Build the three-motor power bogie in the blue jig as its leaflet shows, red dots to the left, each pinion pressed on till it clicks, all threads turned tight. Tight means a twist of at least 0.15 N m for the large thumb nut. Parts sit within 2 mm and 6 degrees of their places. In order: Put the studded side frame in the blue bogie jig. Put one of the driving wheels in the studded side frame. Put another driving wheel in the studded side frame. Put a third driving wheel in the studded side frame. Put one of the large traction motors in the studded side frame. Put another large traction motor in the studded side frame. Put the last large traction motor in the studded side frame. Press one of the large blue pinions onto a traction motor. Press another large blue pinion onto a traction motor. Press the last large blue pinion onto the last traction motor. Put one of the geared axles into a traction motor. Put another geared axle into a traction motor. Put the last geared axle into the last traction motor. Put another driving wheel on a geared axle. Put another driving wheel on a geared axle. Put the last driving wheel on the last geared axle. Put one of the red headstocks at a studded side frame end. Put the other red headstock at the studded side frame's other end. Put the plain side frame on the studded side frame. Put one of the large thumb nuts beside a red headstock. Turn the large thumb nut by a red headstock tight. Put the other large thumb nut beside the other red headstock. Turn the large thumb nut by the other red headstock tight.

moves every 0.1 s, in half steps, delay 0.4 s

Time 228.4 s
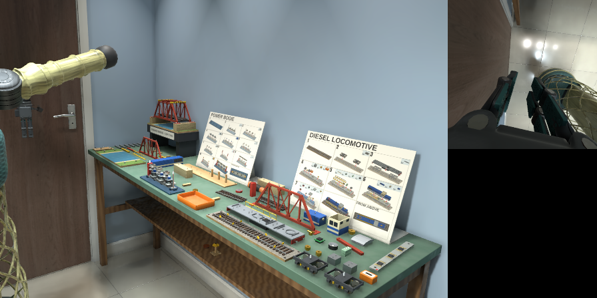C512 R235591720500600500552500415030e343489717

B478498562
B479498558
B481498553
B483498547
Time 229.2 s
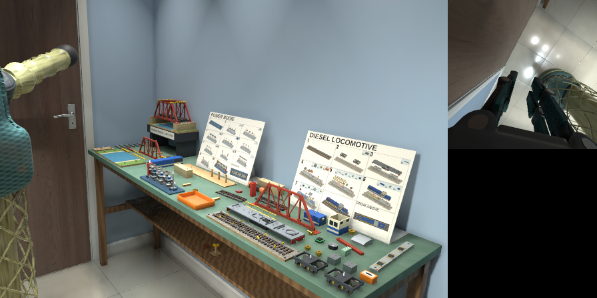C512 R189591687500600500581500441030e292489726

B493499521
B495499516
R502500501 B497499510
hold
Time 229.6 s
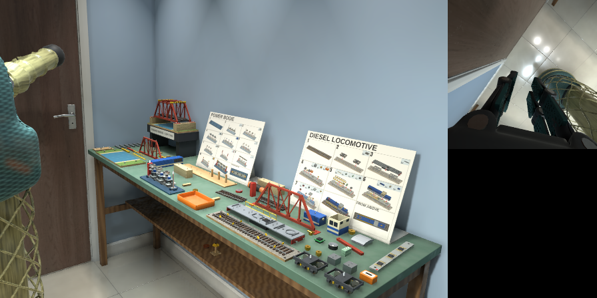C512 R180591675500600500587500450030e279489725

B495499501
B487499499
B478499494
B470499488
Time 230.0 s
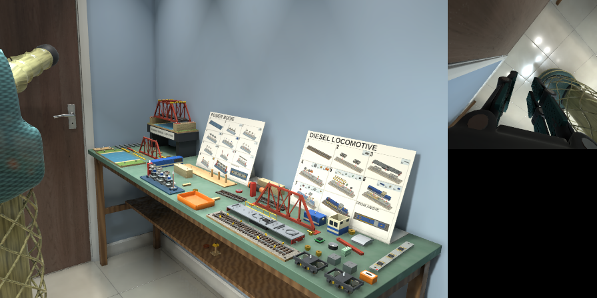C512 R177591671500600500588500453030e276489725

B462500483
B455500480
B448501479
B443502478
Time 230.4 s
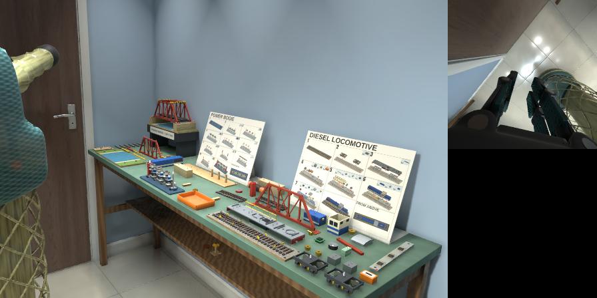C512 R182591667501600500589499454030e282489721

R504496498 B438502478
R503498499500502500500 B434502480
B431503480
B430503480
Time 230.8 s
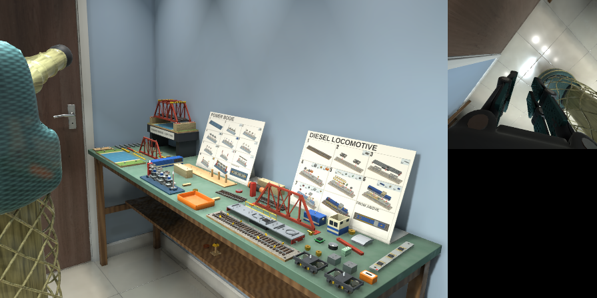C512 R205591662500600500587500451030e309489711

B430503482
R497500498 B430503484
R497500498 B432503486
B435502488
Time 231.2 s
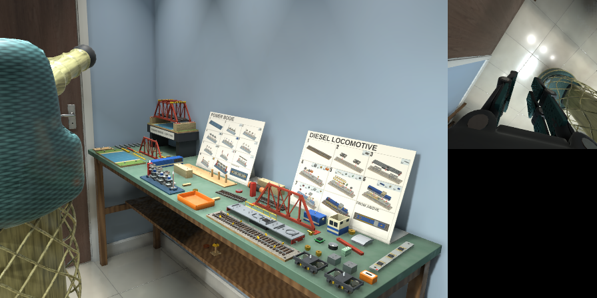C512 R238591653500600500584499446030e345489696

B439502490
B444502490
B449502491
B456502494
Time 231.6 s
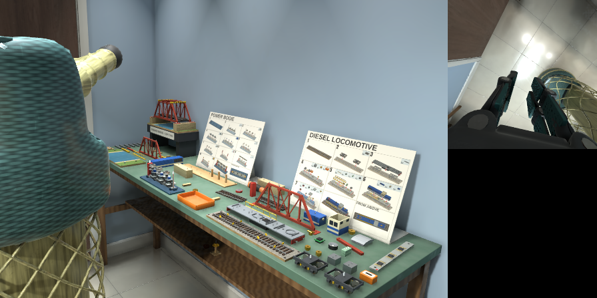C512 R275591639500600500581500441030e379489680

B463501495
B471501497
B479501498
B488501499
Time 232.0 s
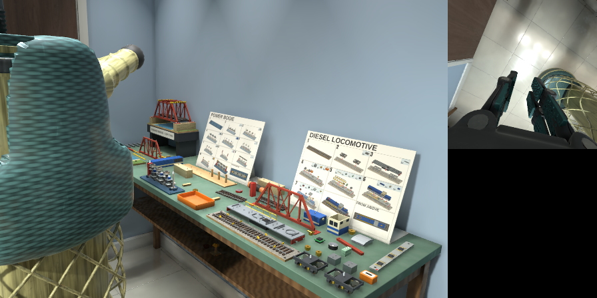C512 R296591630500600500579500439030e404489666

B495501499
B499501494
B501501487
B501501479
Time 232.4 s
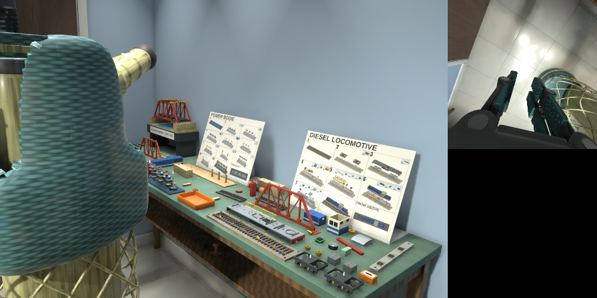C512 R307591624500600500578500438030e413489660

R503498499 B500501473
B500501467
B501501461
B501501455
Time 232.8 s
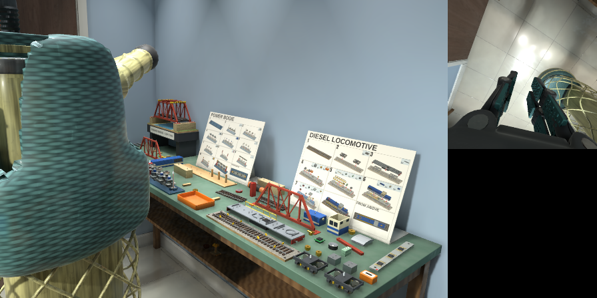C512 R312591626500600500576499436030e419489659

B500501450
R503498499 B500501445
B500501440
B501501435
